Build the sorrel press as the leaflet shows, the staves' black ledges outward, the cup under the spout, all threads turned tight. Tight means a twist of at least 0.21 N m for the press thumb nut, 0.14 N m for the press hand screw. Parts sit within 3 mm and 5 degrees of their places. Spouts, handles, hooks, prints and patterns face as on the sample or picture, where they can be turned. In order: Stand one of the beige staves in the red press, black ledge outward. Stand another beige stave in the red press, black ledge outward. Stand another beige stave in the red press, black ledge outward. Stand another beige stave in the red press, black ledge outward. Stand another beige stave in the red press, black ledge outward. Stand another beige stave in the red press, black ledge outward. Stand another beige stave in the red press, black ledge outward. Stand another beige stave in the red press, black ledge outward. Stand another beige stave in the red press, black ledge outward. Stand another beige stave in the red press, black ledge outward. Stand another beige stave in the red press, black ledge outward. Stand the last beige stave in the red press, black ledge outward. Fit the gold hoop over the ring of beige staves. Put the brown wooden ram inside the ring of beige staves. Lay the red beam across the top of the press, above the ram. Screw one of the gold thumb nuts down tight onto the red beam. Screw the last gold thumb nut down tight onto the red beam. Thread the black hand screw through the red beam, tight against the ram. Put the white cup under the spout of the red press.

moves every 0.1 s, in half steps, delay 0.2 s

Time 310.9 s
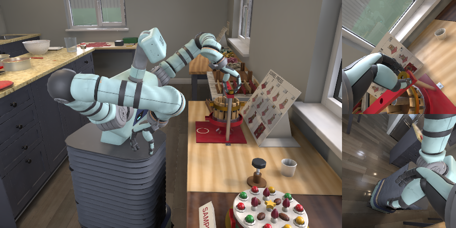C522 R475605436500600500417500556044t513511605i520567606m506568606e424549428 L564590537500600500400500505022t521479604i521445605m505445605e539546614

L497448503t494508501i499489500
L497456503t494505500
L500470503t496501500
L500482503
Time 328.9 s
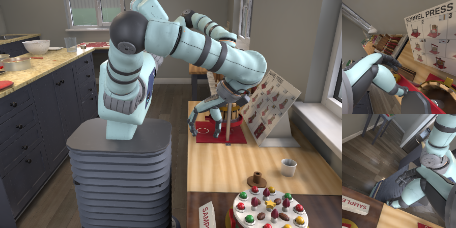C522 R521581414500600500405500532044t513511605i520567606m506568606e476513402 L573583575500600499461499408048t508486604i520426605m505426605e520518611

L457500465t500513500
L445498489t496511500
L449500519t494508499
L462502541t493502500
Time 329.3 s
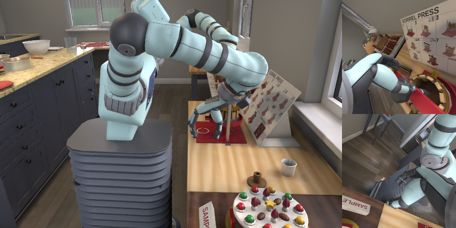C522 R520581413500600500405500533044t513511605i520567606m506568606e475513402 L570584565500600500461500408058t522496604i520426605m505426605e524517605

L486502552t492496500
L513502554t493492500
L539502540t499490501
L554502518t504492501
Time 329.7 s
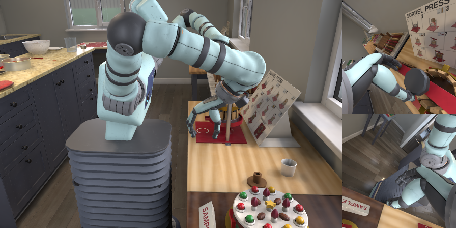C522 R520581413500600500405500532044t513511605i520567606m506568606e475513402 L563585572500600500461500408066t508505603i520426605m505426605e519518611

L550502485t509494501
L538500459t512499501
L511500445t512506501
L481500446t508511501
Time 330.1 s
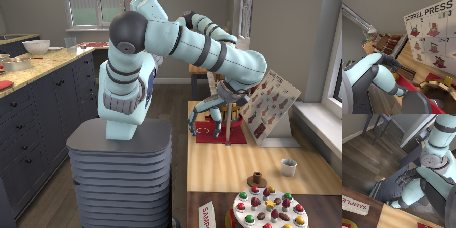C522 R520581414500600500405500532044t513511605i520567606m506568606e476513402 L573585575500600499461499408048t506486603i520426605m505426605e521519611

L457500465t502513500
L445498487t497512500
L462498501t495508499
Lt494503500
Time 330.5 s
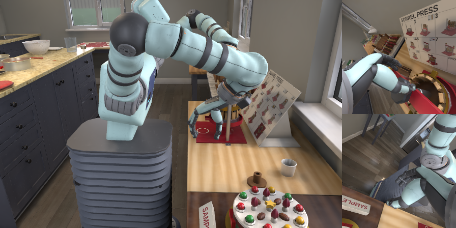C522 R520581413500600500405500533044t513511605i520567606m506568606e475513402 L570586565500600500461500408058t523496604i520426605m505426605e525518605

Lt492499500
Lt492497500
L497498500t494498500i500503500m500503500
L494498498500504500500t497497500i500505500m500505500
